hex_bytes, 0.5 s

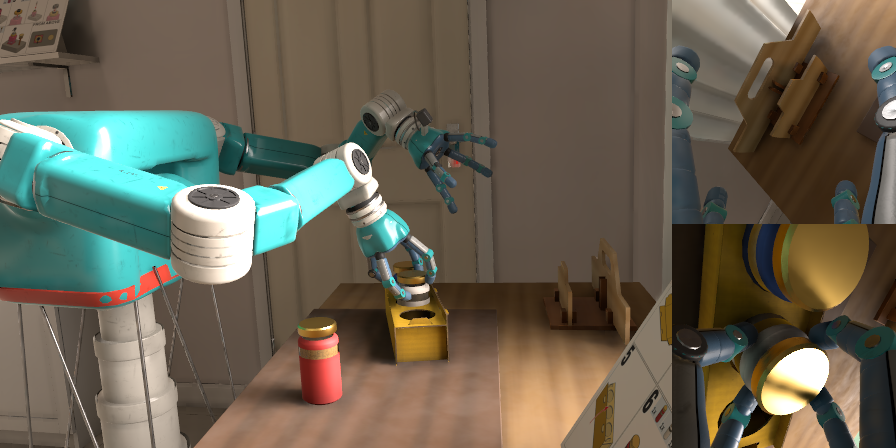R 103 266 979, 46 88 12, 77 -34 -54, 48, tips 0 -31 123, 30 0 122, 0 30 122, -32 0 123. L 230 119 1122, 65 58 -49, -61 1 -79, 126, tips 0 72 123, 72 0 123, 0 -73 123, -68 0 126. Base. Camera 364, -1 16 99, 100 7 0

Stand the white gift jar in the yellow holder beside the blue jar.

80080080080080080092380071783F91F82685B81A91F8596BC826867800800800800800800010800800800800800800800800800800800800800800800
